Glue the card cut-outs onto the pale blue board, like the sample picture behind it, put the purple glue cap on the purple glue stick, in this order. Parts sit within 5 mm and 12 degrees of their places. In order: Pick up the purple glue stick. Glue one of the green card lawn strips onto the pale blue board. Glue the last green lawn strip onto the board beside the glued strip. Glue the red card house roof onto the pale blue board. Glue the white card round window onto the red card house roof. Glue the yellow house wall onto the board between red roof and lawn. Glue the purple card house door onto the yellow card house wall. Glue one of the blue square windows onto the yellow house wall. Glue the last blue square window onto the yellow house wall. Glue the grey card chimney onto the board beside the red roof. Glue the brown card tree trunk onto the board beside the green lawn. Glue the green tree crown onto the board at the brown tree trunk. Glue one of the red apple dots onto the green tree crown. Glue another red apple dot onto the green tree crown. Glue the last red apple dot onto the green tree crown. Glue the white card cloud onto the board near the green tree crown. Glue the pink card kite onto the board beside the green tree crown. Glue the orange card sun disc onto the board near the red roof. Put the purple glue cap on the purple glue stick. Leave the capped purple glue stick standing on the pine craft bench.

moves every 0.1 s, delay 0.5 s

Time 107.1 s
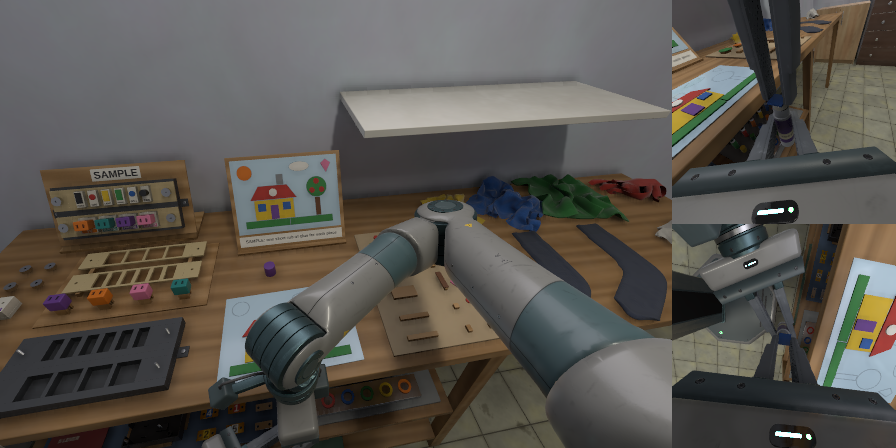C538 R486637296499600501481499598021e550577350 L489651298570542557563500423027e361601273 E488539

R461506553
R461509552
R464511548
R469511542
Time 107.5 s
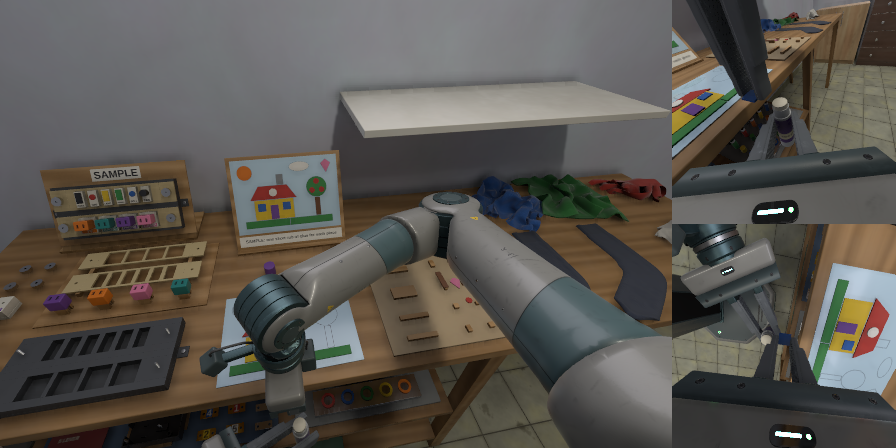C538 R481635305500600500481500598021e551573351 L489651298570542557563500423027e361601273 E488539

R479508528
hold
hold
hold
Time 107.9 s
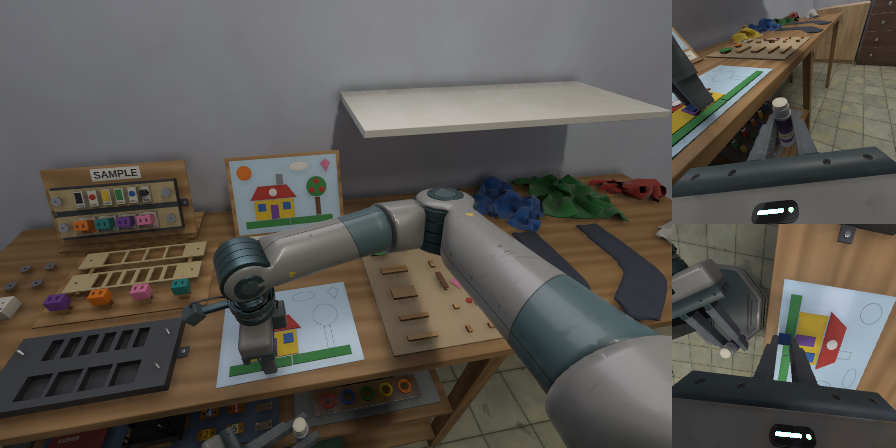C538 R467637323500600499482501598021e547571351 L489651298570542557563500423027e361601273 E488539

R501499499
hold
hold
hold
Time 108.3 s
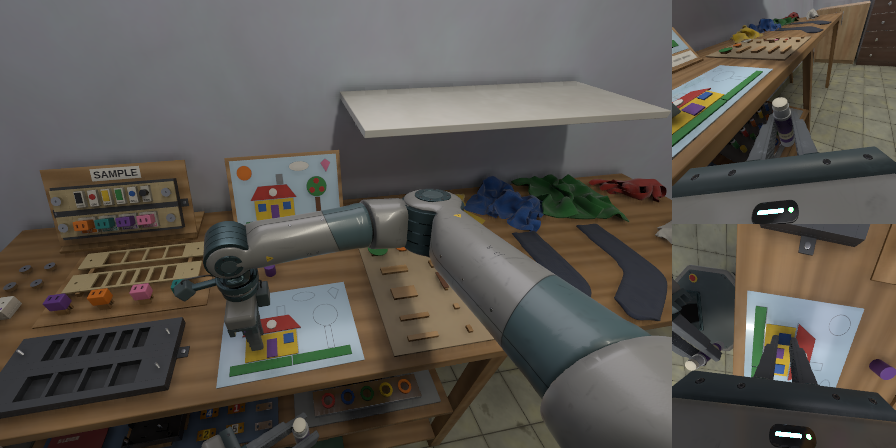C538 R459640334500600499482501598021e543572350 L489651298570542557563500423027e362601273 E488539

R502499499
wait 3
R502502499
R502505498
R502506498
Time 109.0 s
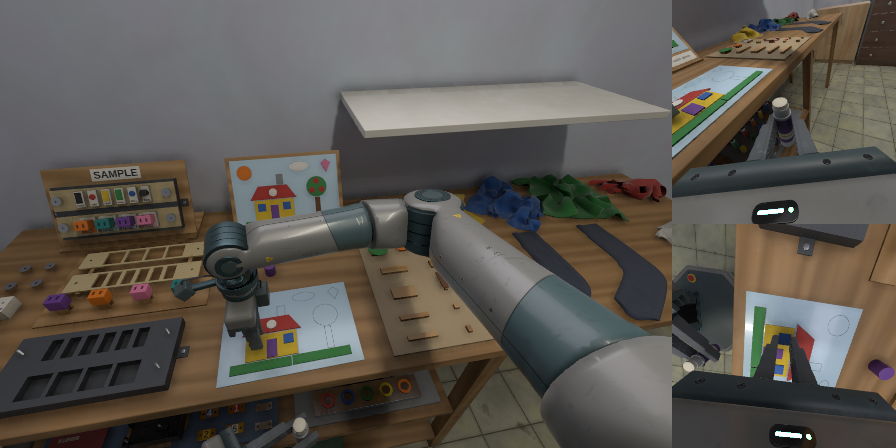C538 R459640334500600500482500598021e542572350 L489651298570542557563500423027e362601273 E488539

R501505498
R501503499
hold
hold
R501500499500500500510
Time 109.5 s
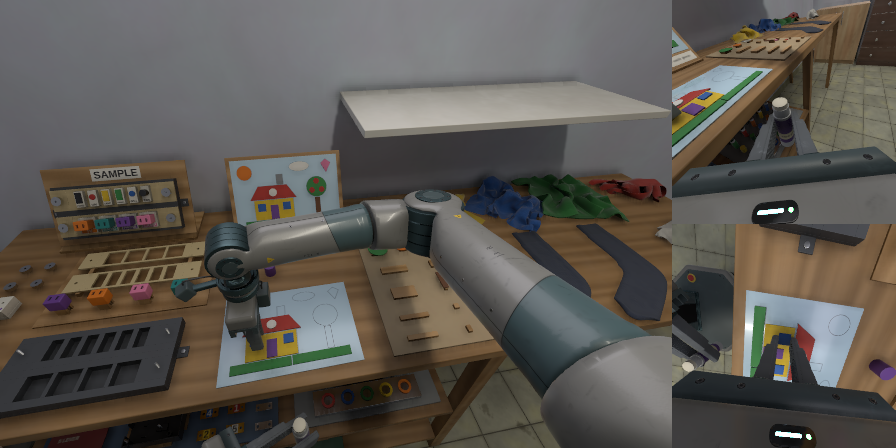C538 R459641334500600500482500598021e543572350 L489651298570542557563500423027e362601273 E488539

R501500499500500500506
hold
hold
R501498499
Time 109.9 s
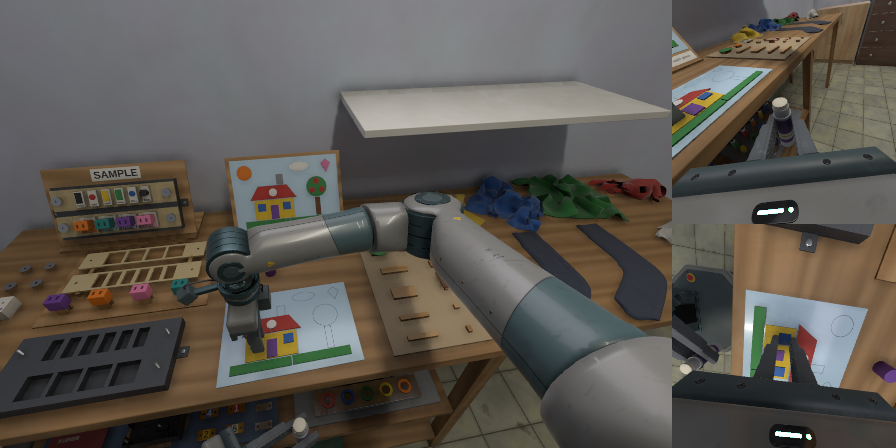C538 R459642334500600500482500598021e543573350 L489651298570542557563500423027e361601273 E488539

R501493499
R501487499
R501480500
R501478500
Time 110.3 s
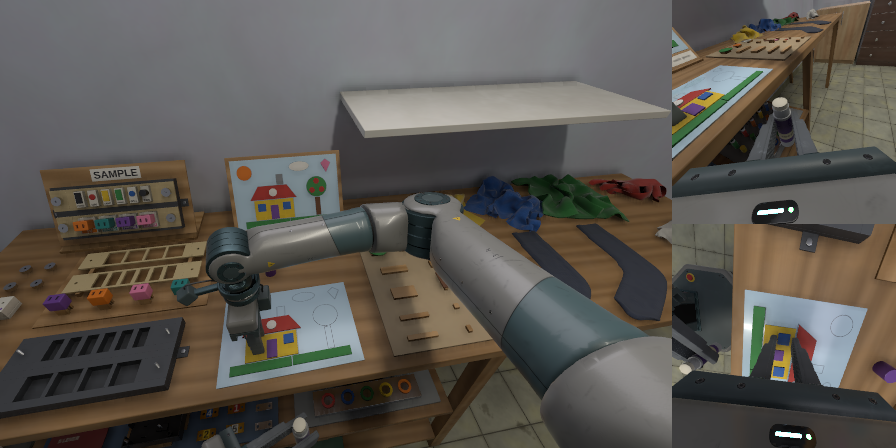C538 R459642334500600500482500598027e543573350 L489651298570542557563500423027e361601273 E488539

R501483499
hold
hold
hold
hold
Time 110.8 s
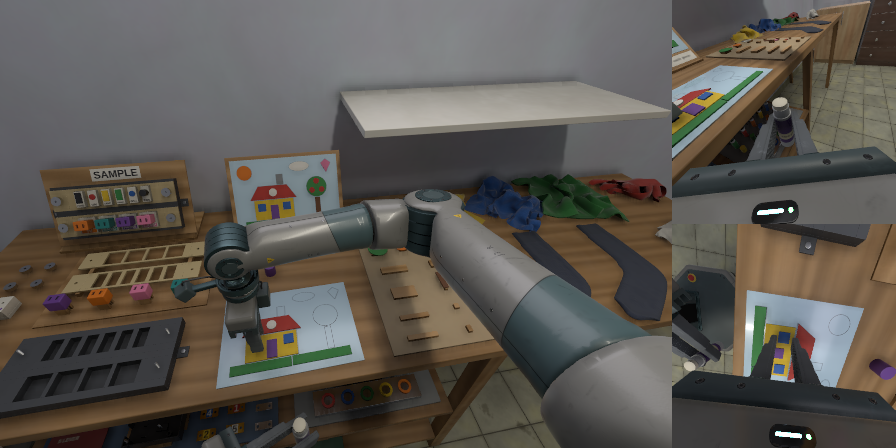C538 R459639334500600500482500598027e543571351 L489651298570542557563500423027e362601273 E488539

R511499508500504500500
R523499518500509500500
R538499529500515500500
R547499536500519500500
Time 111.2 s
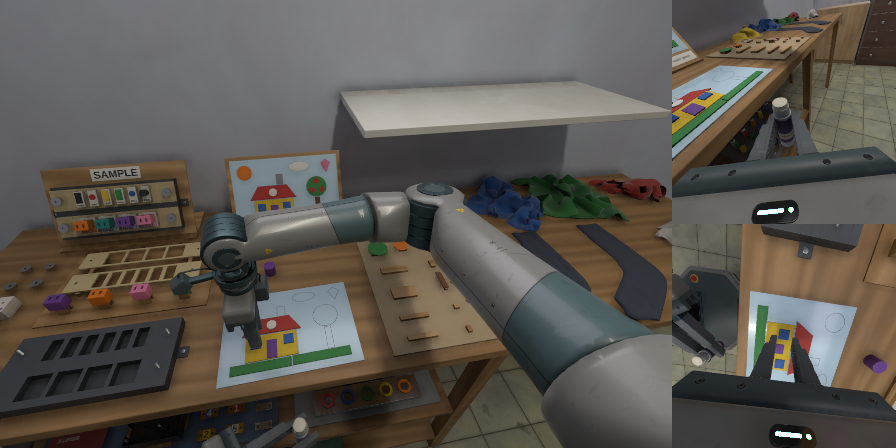C538 R459635334500600500482500598027e543569351 L489651298570542557563500423027e362601273 E488539

R553499540500521500500
R554499542500522500500
R554499542500522500500
R554499542500522500500
R555499542500522500500
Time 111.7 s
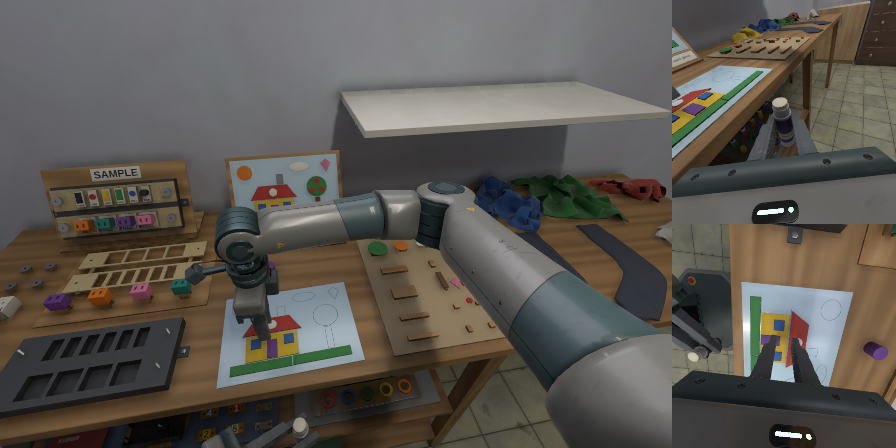C538 R465635339500600500490500599027e549569352 L489651298570542557563500423027e362601273 E488539

R555499542500522499500
R554499542501522499500
R554499542501522499500e539493491
R554499542501522500500
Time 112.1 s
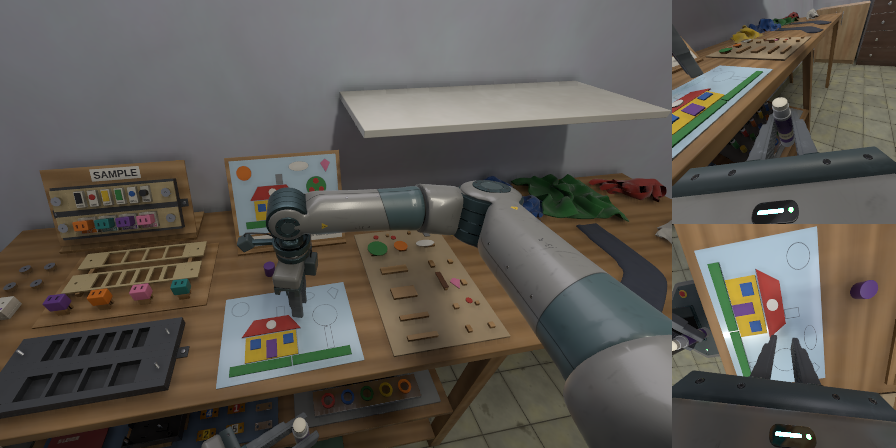C538 R483635353499600500515500599027e568568352 L489651298570542557563500423027e361601273 E488539

R554499542500522500500
R554499542500522500500
R553499542500522500500
R553499542501522500500
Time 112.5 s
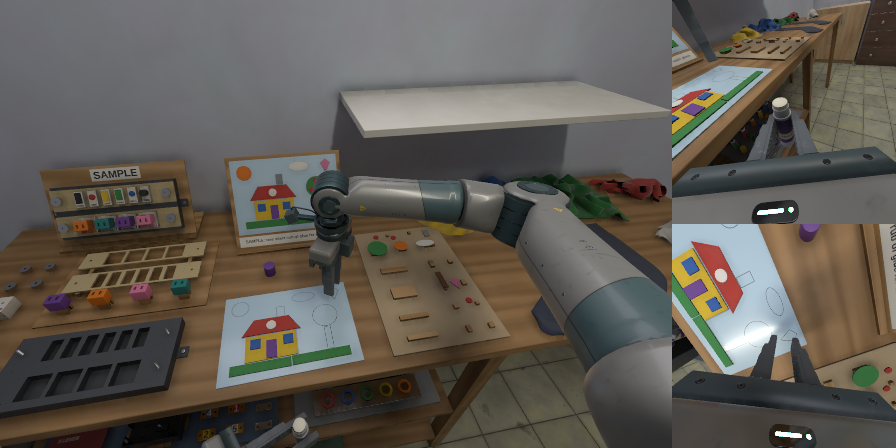C538 R501635367500600499540501592027e584567349 L489651298570542557563500423027e361601272 E488539

R553499542501522499500
R554500542501522499500
R553500542501521499500
R554502542501522500500
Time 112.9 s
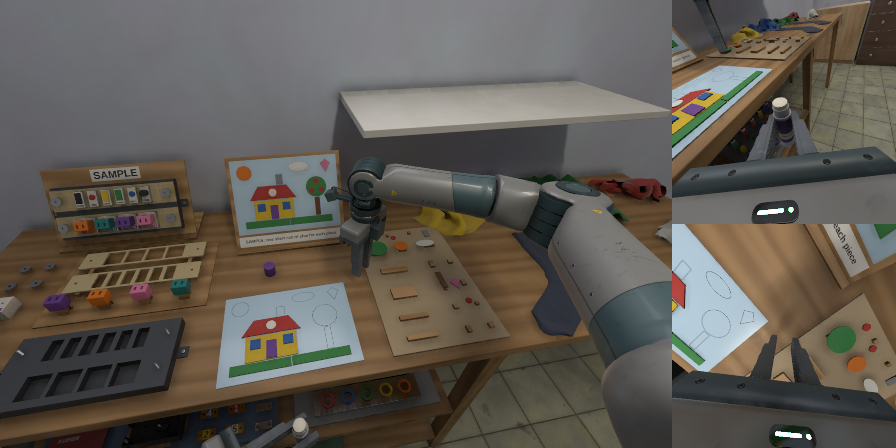C538 R519635382500600499563501578027e596566346 L489651298570542557563500423027e361601272 E488539

R553503542501522500500
R554504542501522500500
R553503541501521499500
R550502538501520499500
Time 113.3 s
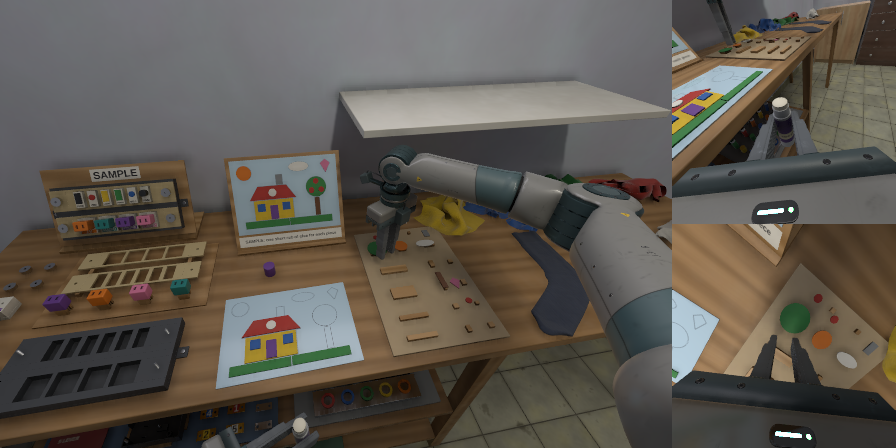C538 R537635396500600499581501559027e603565343 L489651298570542557563500423027e361601272 E488539

R543501534501518499500
R528500522501512499500
R514499511
R503498503
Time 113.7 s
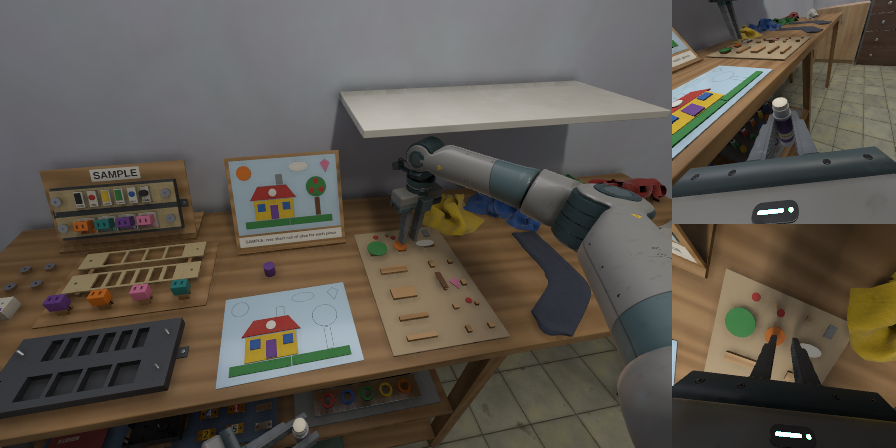C538 R556636411499600499593501536027e606564342 L489651298570542557563500423027e361601272 E488539

hold
hold
hold
hold
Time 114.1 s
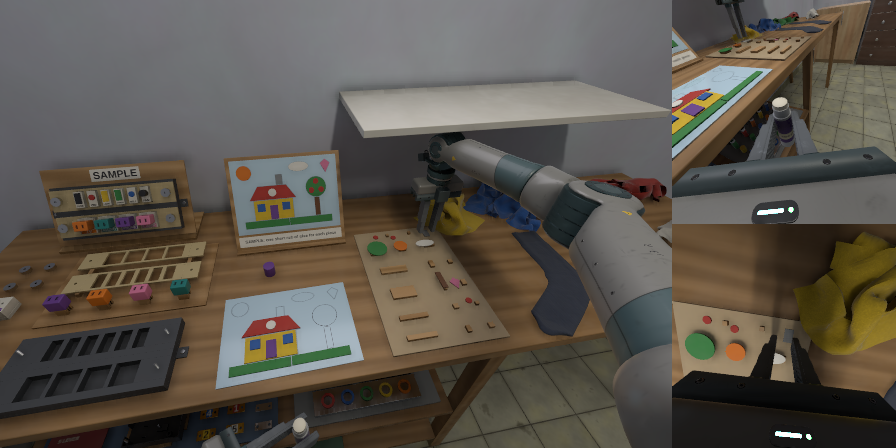C538 R571638423499600499599501516027e602564343 L489651298570542557563500423027e361601272 E488539

hold
R499498499
hold
hold
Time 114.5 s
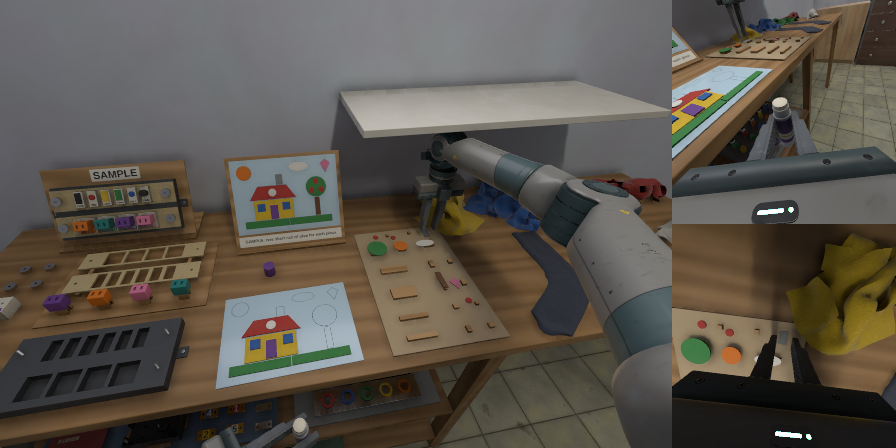C538 R572637424500600500599500514027e602564344 L489651298570542557563500423027e361601272 E488539

R498507499
R498514499
R498516499
R499511499
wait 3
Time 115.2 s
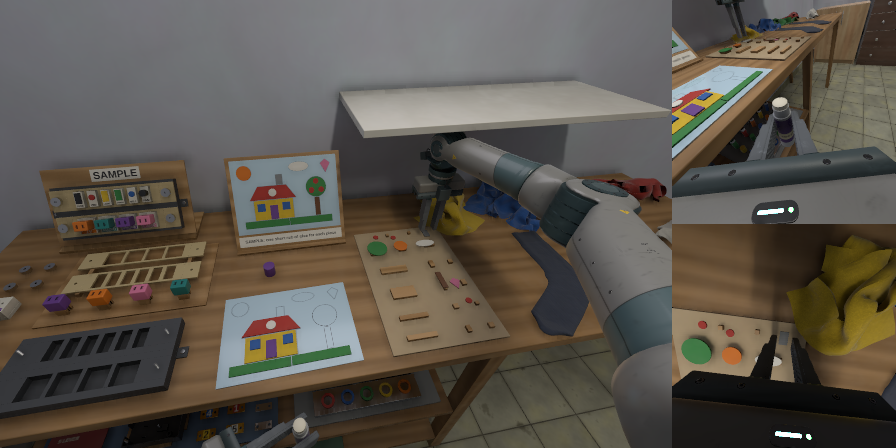C538 R572638424500600500599500514027e601564344 L489651298570542557563500423027e361601272 E488539

R500499499500500500492
hold
R500499499500500500492
R500498498500500500492
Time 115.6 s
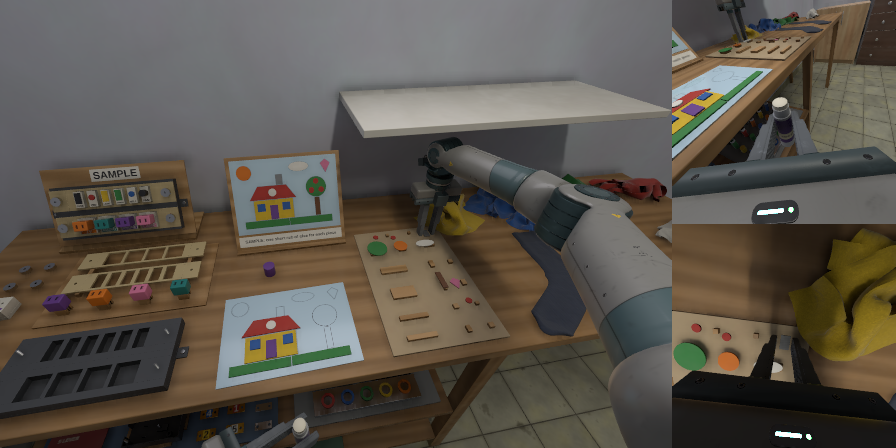C538 R571642424500600500599500514027e600566344 L489651298570542557563500423027e361601272 E488539

hold
hold
R500493498500499500493
R499484497
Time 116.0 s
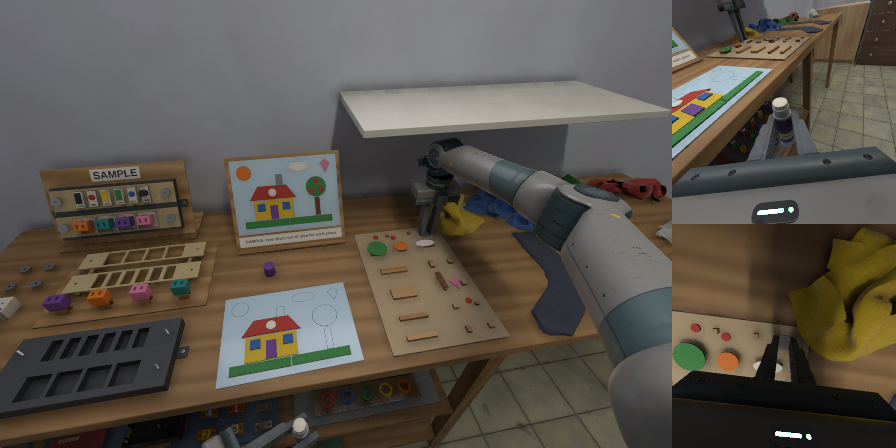C538 R571643424500600500599500514019e600566344 L489651298570542557563500423027e361601272 E488539

R493479488500495500500
R482483473500487500500
R473489459500480500500
R468492451500476501500
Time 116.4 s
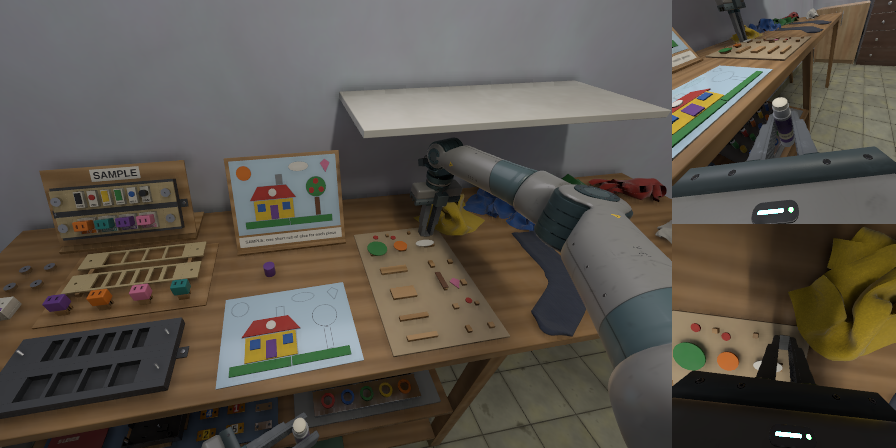C538 R571642424500600500599500515017e600566344 L489651298570542557563500423027e361601272 E488539

R466494447499475501500
R464495445499475501500e516499491
R464497445499475500500e511498494
R466498447498475500500
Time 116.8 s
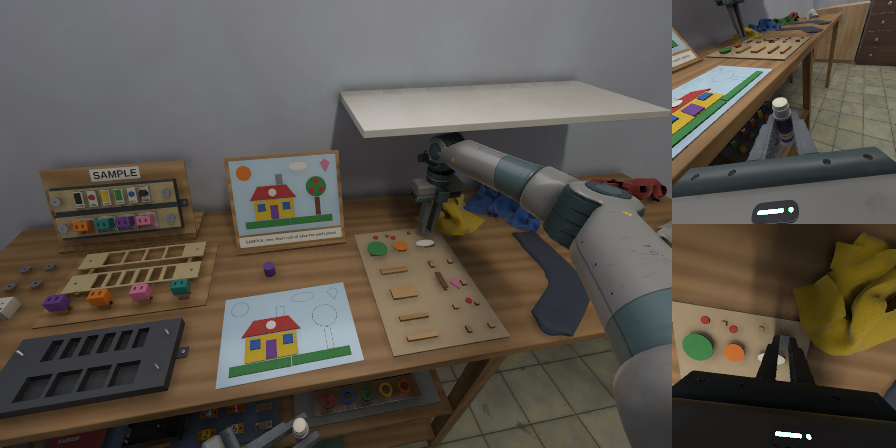C538 R569637420501600500598499520017e604564342 L489651298570542557563500423027e361601272 E488539

R467499449498475500500
R468499450498475500500
R467499450498475500500
R467499449498475501500
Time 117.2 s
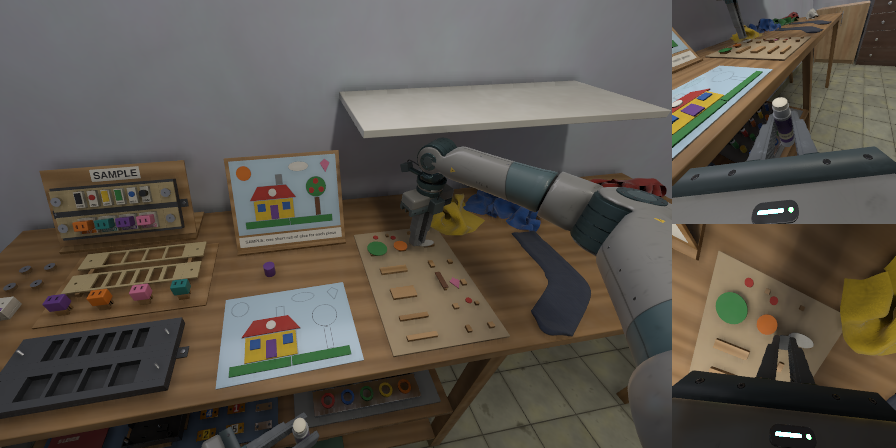C538 R558635404500600501588499547017e612564338 L489651298570542557563500423027e361601272 E488539

R466499449498475501500
R467500448498475500500
R466500448498475500500
R466499448498475500500
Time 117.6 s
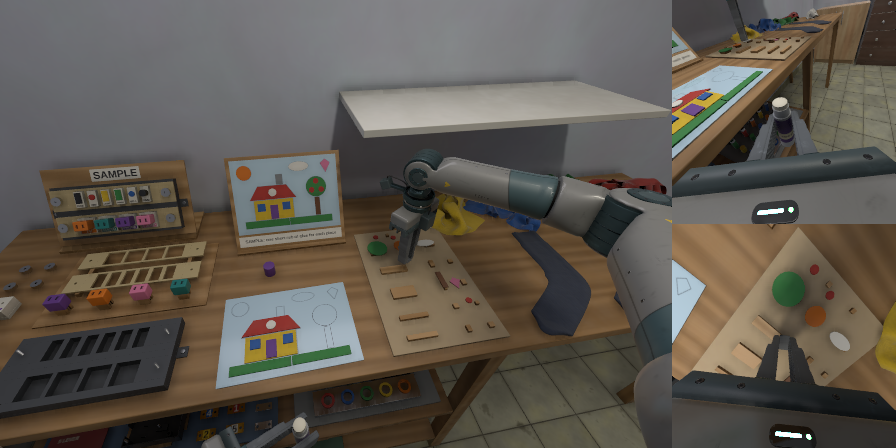C538 R547635387500600500571499570017e615563337 L489651298570542557563500423027e361600273 E488539

R467499449498475500500
R467499449498475500500
R467499449498475500500
R467499449499475500500e469502514
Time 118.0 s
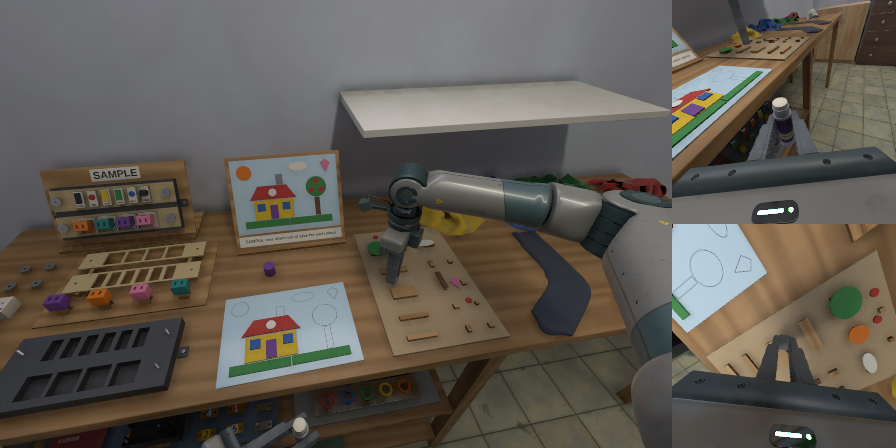C538 R535635370500600499548501588017e613565338 L489651298570542557563500423027e361601273 E488539

R467499449499475501500
R467499449499475501500
R467500449498475500500
R467500449498475500500
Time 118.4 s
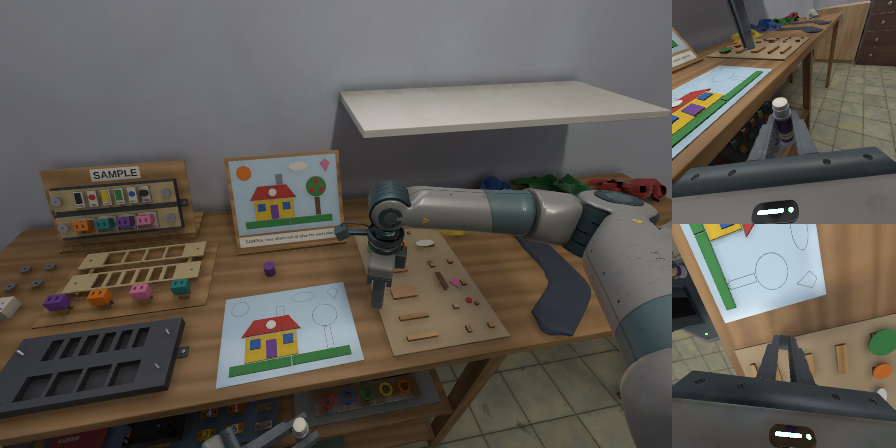C538 R524635353501600498520502598017e607567341 L489651298570542557563500423027e361601273 E488539

R467499449498475500500
R467499449499475500500
R467499449499475500500
R467499449499476500500
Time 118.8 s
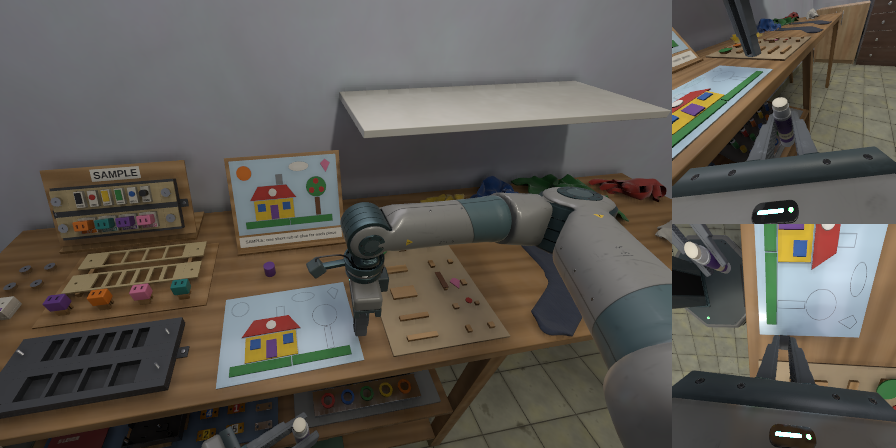C538 R512635336502600497490503599017e596568346 L489651298570542557563500423027e361601273 E488539

R468499449498476500500
R468499449498475500500
R472502456499478501500
R480508467499484501500
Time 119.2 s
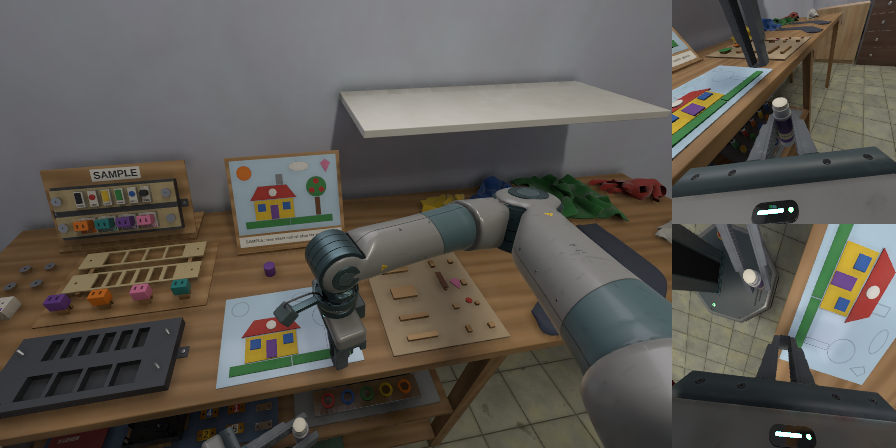C538 R501635319503600496461505592017e579570350 L489651298570542557563500423027e361601273 E488539

R489510480499491501500
hold
hold
hold
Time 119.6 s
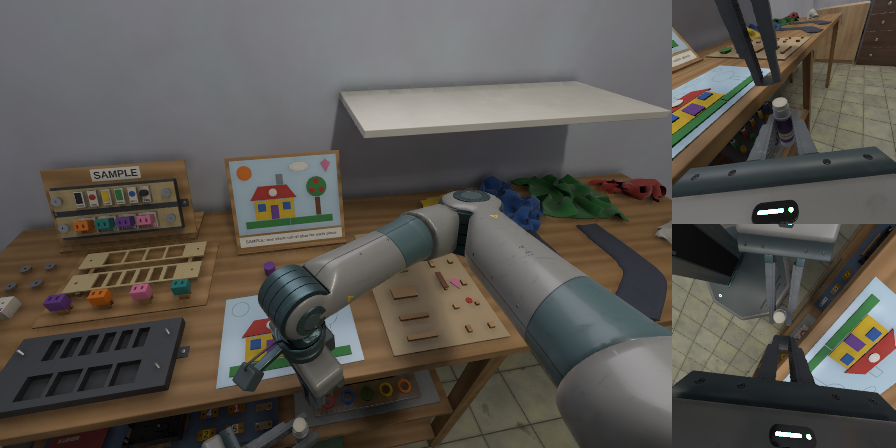C538 R490635302505600496437506577017e557573351 L489651298570542557563500423027e361601273 E488539

hold
R503500503501500501500
R506500506502500502500
R509500509503500503500
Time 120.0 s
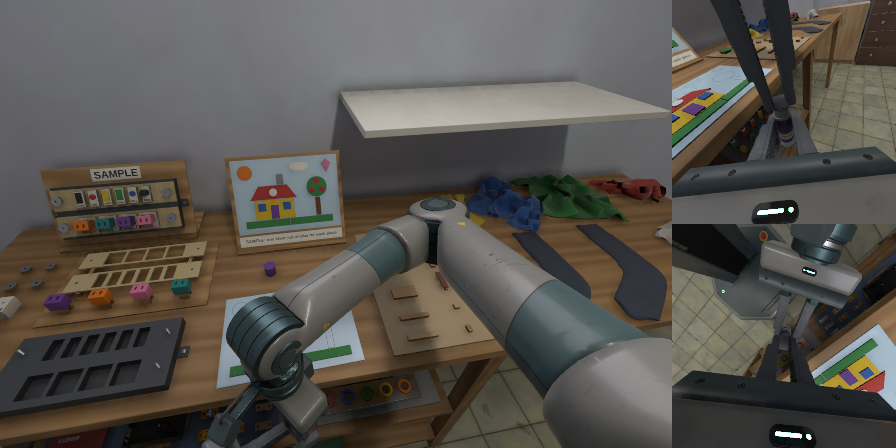C538 R484638294505600496426506567017e546576350 L489651298570542557563500423027e362601273 E488539

R510498510503500504500
R506494514503497503500
R501490520502493501500
R494490532501486500500
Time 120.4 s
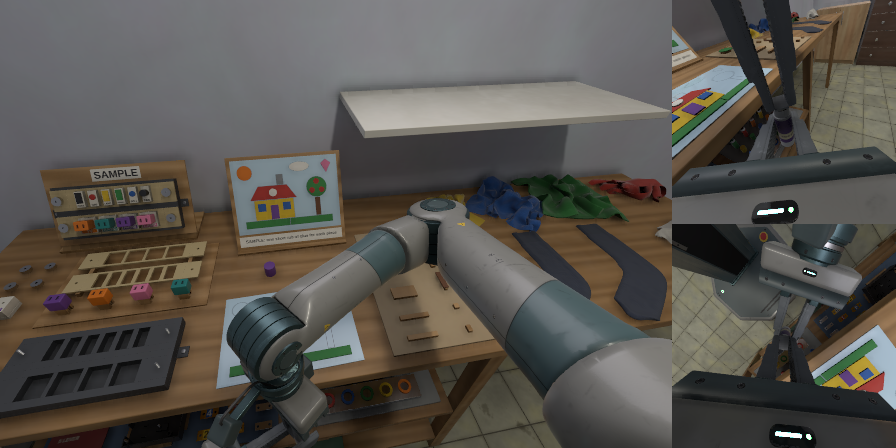C538 R484638294504600496426505566017e547576350 L489651298570542557563500423027e362601273 E488539

R487494543500481500500
R482498554500477500500e515480505
R481501558500476501500
R481503557501475501500
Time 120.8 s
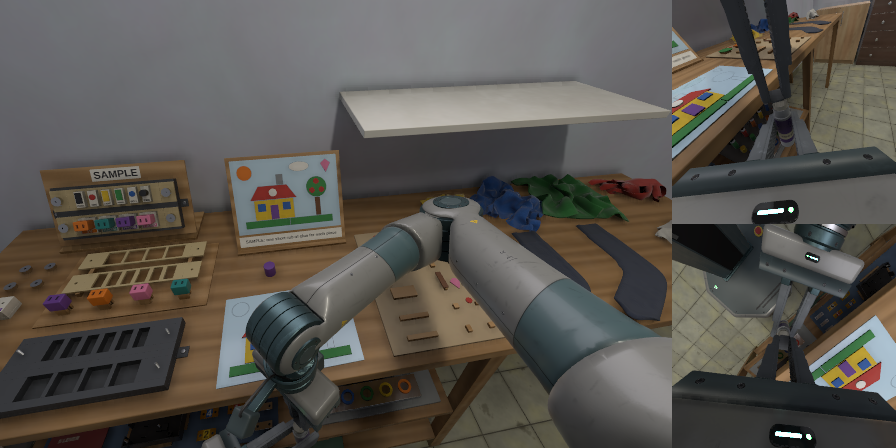C538 R486637298500600499424500565017e552575351 L489651298570542557563500423027e361601273 E488539

R483504553501475501500
R483504550501475501500
R484505549501475501500
R483506550501475501500
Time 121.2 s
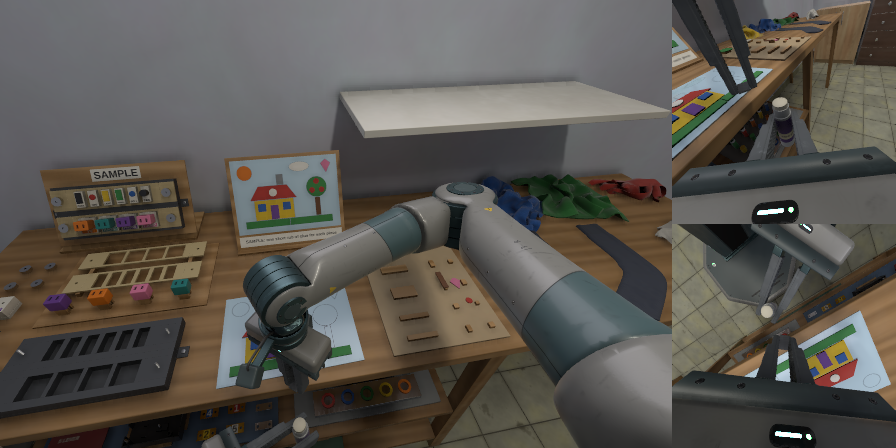C538 R482635313501600499412501547017e556569352 L489651298570542557563500423027e361601273 E488539

R483507551501475500500
R483507551501476500500
R485506546501478500500
R490504532501485501500
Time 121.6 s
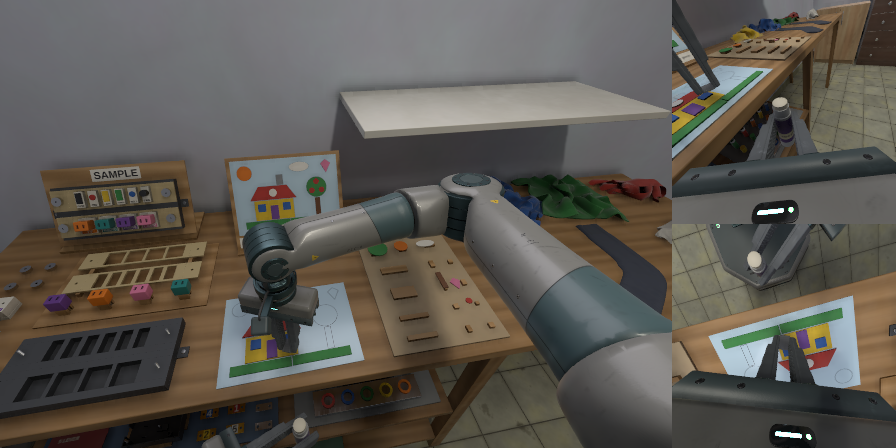C538 R476637332500600499402501520017e558565353 L489652298570542557563500423027e361601272 E488539

R496501516501492501500
hold
hold
hold
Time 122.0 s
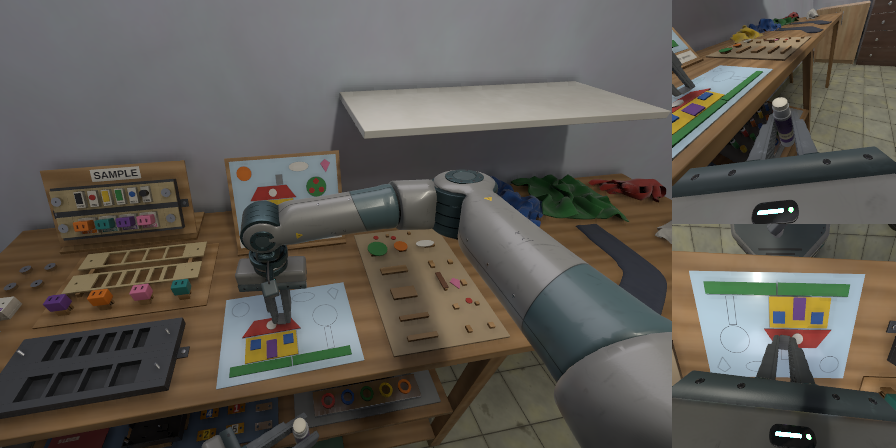C538 R470640349501600499400501491017e555564353 L489652298570542557563500423027e361601272 E488539

hold
hold
hold
R502500499
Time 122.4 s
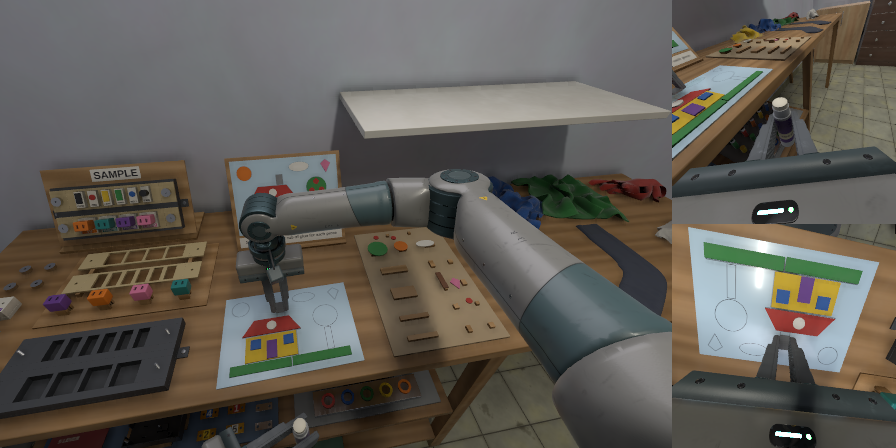C538 R468640355500600500402500481017e553564353 L489652298570542557563500423027e361601272 E488539

hold
hold
R501503499
R501507499500499500500
R501509499
R501508499
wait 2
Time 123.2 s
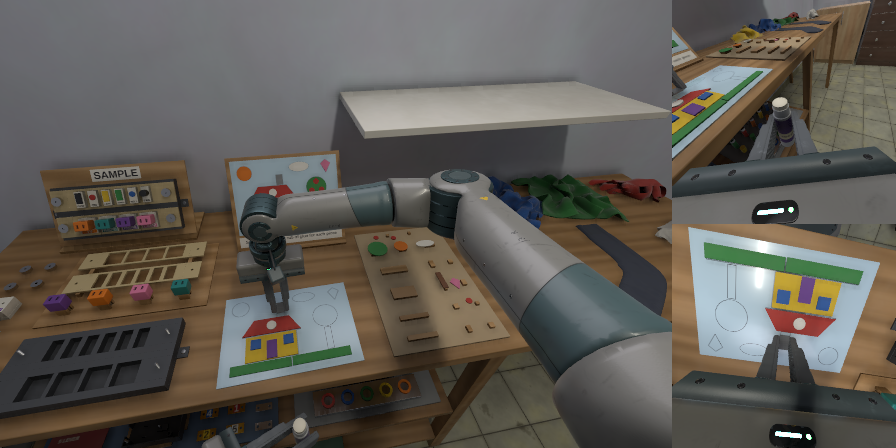C538 R468641355500600500402500481017e553564353 L489652298570542557563500423027e361601272 E488539

hold
R501500499500500500510
R501500499500500500506
hold
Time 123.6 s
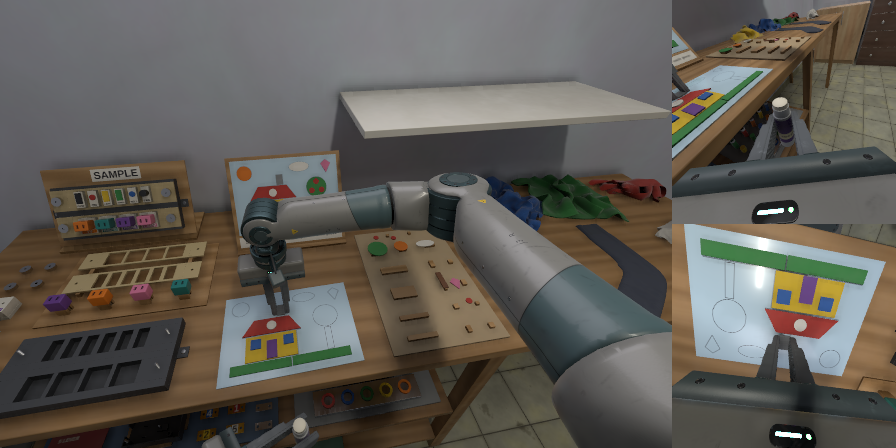C538 R468643355500600500402500480017e553565353 L489652298570542557563500423027e361601272 E488539

hold
R501499499
R504490500
R509481501
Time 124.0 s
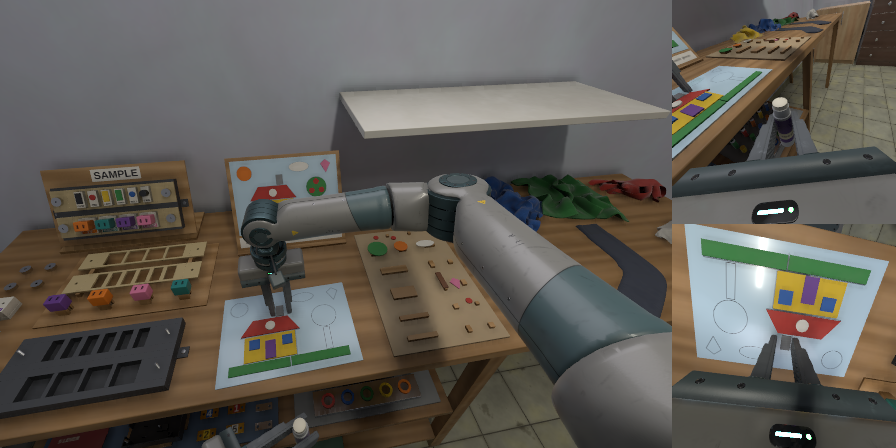C538 R468644355500600500402500480026e553565353 L489652298570542557563500423027e361601272 E488539

R527479505
R547486508500501500500
R563493512
R568496514
R569496514
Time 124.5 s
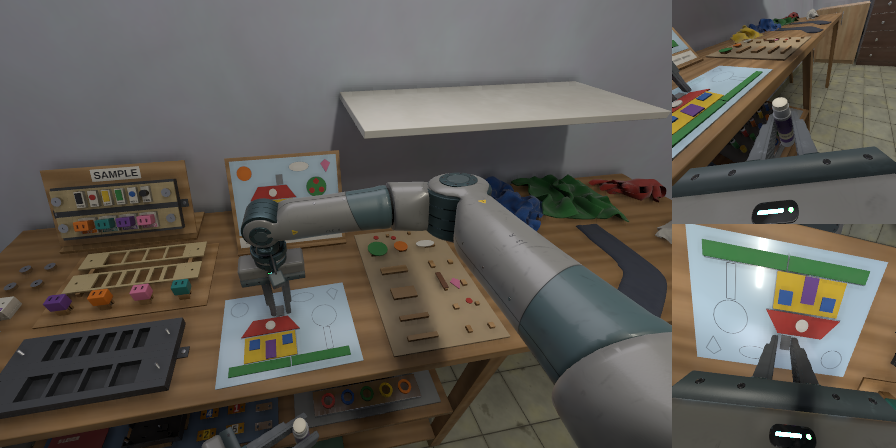C538 R469642355500600500402500480023e553565353 L489652298570542557563500423027e362601272 E488539

R568496514500501500500
R568496513
R568497513
R568497513
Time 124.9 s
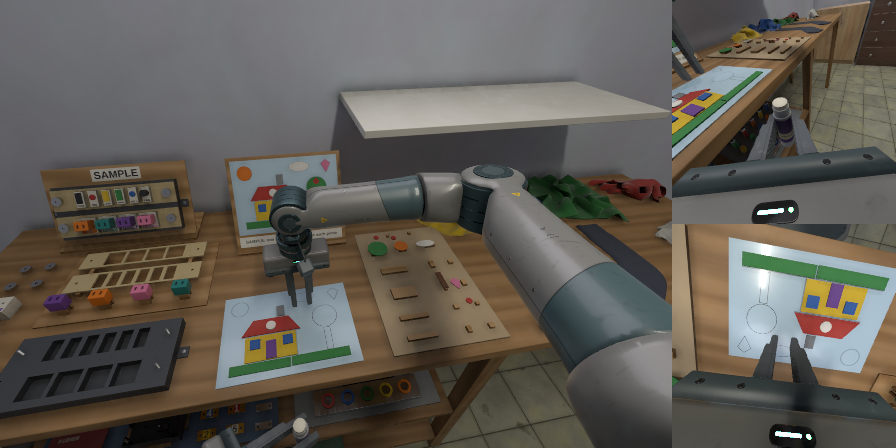C538 R484638358500600500402500481023e566562353 L489652298570542557563500423027e361601272 E488539

R568497514499501499500e555492478
R568497514e553490476
R568497513500501499500
R568498513
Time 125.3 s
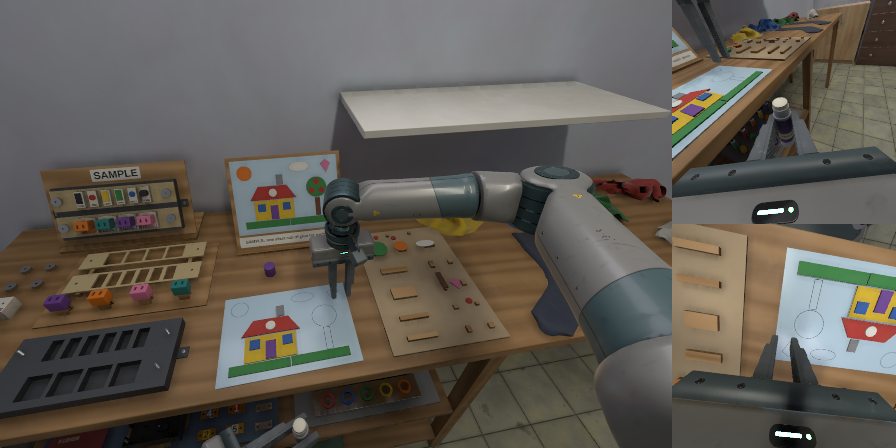C538 R507637363499600500402499482023e588560349 L489652298570542557563500423027e361601272 E488539

R567498513500501500500
R567499514500501500500
R567500513
R563501512
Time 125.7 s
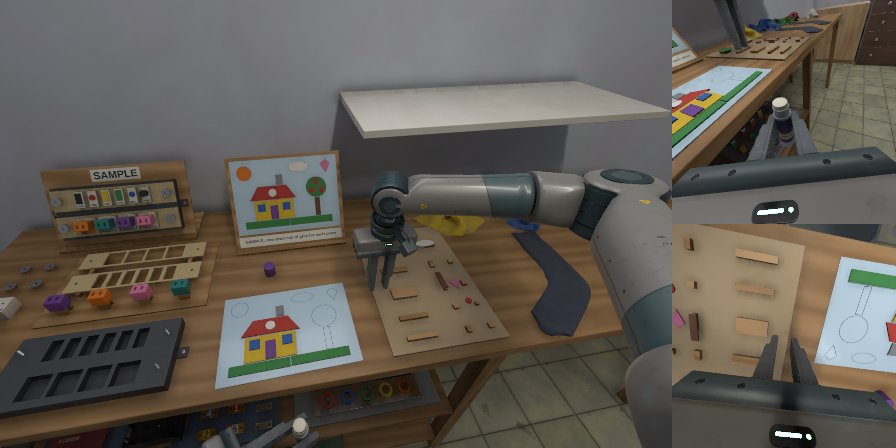C538 R530636368500600499402500482023e607558342 L489652298570542557563500423027e361601272 E488539

R555502510500501499500
R537501507
hold
hold
